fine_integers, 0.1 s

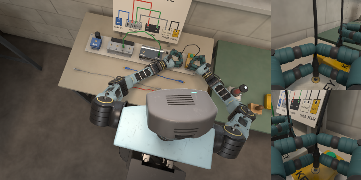R 594 -148 99, 67 74 0, 74 -67 0, 0, tips 19 -5 109, 19 8 109, -19 12 108, -19 -11 108. L 593 -82 97, 67 -74 0, -74 -67 -1, 0, tips 19 6 109, 19 -7 109, -19 -11 109, -19 11 108. Base. Camera 2 93 1136, 27 6 -96, 24 -97 0
59407,-14818,9929,-17266,-7603,-17308,0,1857,-505,10892,1857,810,10922,-1857,1175,10808,-1857,-1084,10828,59347,-8238,9687,17225,-7750,17274,0,1856,632,10881,1857,-730,10886,-1857,-1139,10855,-1857,1104,10825,0,0,0

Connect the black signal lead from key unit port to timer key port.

59333,-14727,9487,-17269,-7604,-17305,0,1857,-83,10593,1857,166,10481,-1857,671,10504,-1857,-599,10505,59436,-8189,9242,17225,-7753,17272,8,1855,244,10603,1857,-122,10452,-1857,-582,10481,-1857,601,10468,1,11,2
